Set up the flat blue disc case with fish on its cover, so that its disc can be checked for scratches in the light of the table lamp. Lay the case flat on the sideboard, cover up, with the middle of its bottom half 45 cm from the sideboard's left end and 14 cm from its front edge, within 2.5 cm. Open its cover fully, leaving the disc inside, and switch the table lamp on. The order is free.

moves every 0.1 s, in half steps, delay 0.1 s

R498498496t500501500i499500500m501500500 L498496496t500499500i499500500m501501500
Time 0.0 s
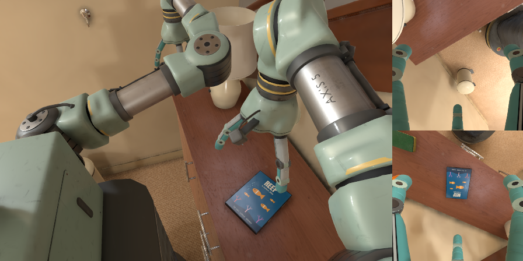C547 R527589316500600500474500596142t500418647i571541647m429541647e529547247 L480597418500600500526500404142t500582647i571459647m429459647e503559355

R503510497500484500500t500509500i492496500m508496500 L506508487497498497500t500491500i492505500m508505500
R510530498503458500500t500512500i490494500m510494500 L517524473489496494500t500488500i490506500m510506500
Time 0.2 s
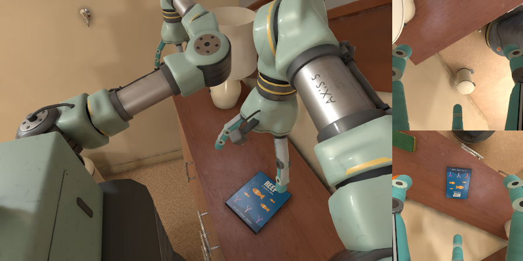C547 R528589316500600500472500596142t500421647i568540647m432540647e529548247 L481597418500600500527500404142t500579647i568460647m432461647e503559355

R517548498503436500500t500511500i491494500m509494500 L528542459482492491500t500489500i490506500m510505500
R521558499504424501500t500508499i491495499m509495499 L534548451479490488500t500492500i491505500m510505500
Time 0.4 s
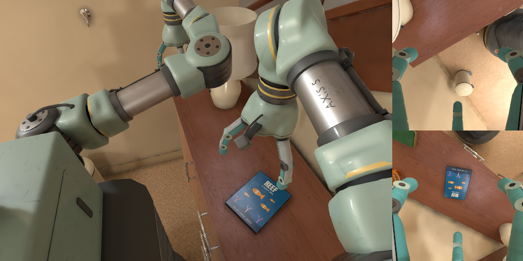C547 R529593316500600501456499590124t500430647i561535647m439535647e530550246 L483600415503600495528495404124t500570647i561465647m439465647e503560354

R523560500504422501500t500506500i491495500m509495500 L537550448479490488500t500494500i490506500m510505500
R522560502504420501500t500505500i491495500m509495500 L534550448479490488500t500495500i490505500m509506500
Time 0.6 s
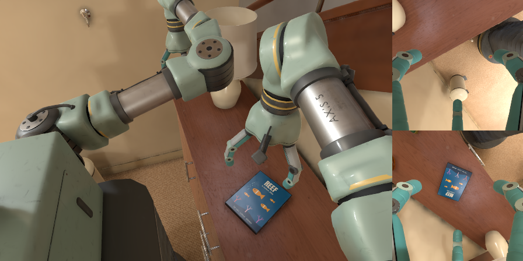C547 R531598316499600502437498577113t500434647i555532647m445532647e531553246 L486605410506599489531487406113t500566647i555468647m445468647e504561352

R520560501503422500500t500506500i490494500m510494500 L534550448479490488500t500495500i490505500m509506500
R520558501503422500500t500507500i490494500m510494500 L533550449478490490500t500493500i490506500m510506500
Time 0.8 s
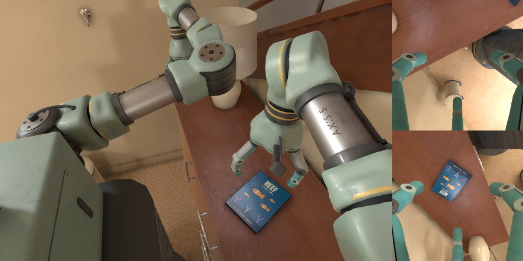C547 R533604316498600502420497560102t500438647i550529647m450529647e532556245 L489610406510598483533481408102t500563647i549471647m450472647e505563351

R521558499506422499500t500508500i490494500m510494500 L533550449479490488500t500492500i496502500m504502500e507512485
R521558499508420499500t500508500i490494500m510494500 L533550449479492488500t500491500i496503500m504502500e505504484
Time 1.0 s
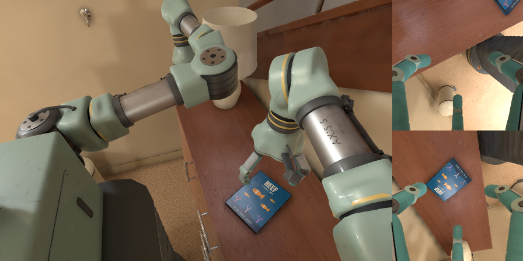C547 R535609317498600503409497541090t500443647i544525647m457525647e533558245 L492614402514596477535473410091t500558647i544474647m455474647e506564349

R521560499511420499500t500508500i490494500m510494500 L534550448479492488500t500492500
R520558498513422500500t500508500i496497500m504497500 L534550448479492488500t500499500i493504499m507504499
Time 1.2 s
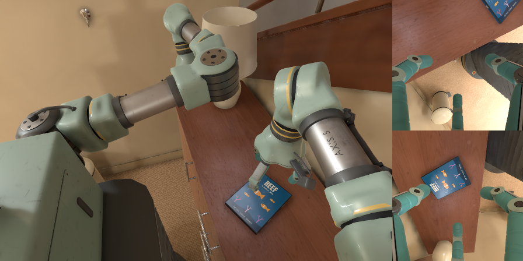C547 R537614317497600505402496518077t500448647i538522647m462522647e534562244 L496619398518594471536467413085t500552647i543475647m456475647e506564348

R521558499513422500500t500509500i495497500m505497500 L534550448479490488500t500487498i478513495m523513495e506516489
R521558499510422500500t500512500 L536550449479490488500t500499500i499501500m502501500e506518489
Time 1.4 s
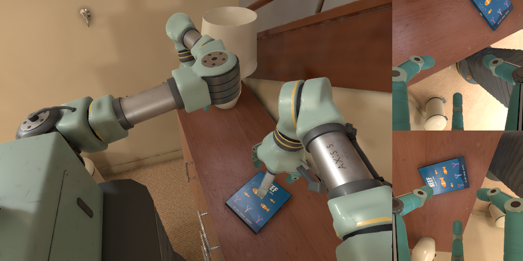C547 R539619317495600508400496495070t500453647i536520647m465520647e535565242 L499623393522591466537460416072t500549647i535480646m464479646e507566346

R523560500511422499500t500504499i493496498m507496498 L536550449479490488500t500499500i507496501m493496501e506518489
R521560499514422498500t500515496i478488492m522488492 L533550449479490488500m488493502e506520489
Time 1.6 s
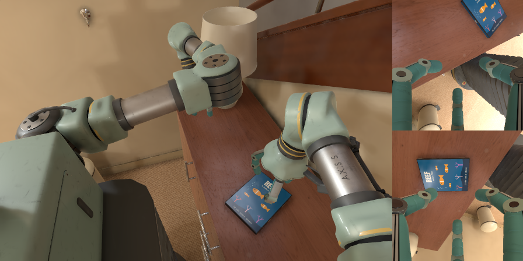C547 R541625317493599509404496472061t500459647i532518647m468518647e536568242 L502628389526588461538453420072t500548647i536479646m464479646e507567345

R521558499517422498500t500504499i495498499m505498499 L533552449480490489500e506522489
R521558499518424497500t500515497i488493496m512493496 L534552448480492489500
